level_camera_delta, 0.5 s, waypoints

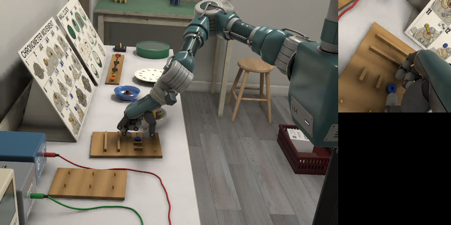R -50 607 1093, 0 100 0, -100 0 -2, 16, tips 17 25 106, 17 68 107, 7 44 74, -10 40 66, -22 39 59. Camera 623, 3 43 90, 100 -8 0

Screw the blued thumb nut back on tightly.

R501514500500500500498t501503500i500498501m500500500r500500501l500500501
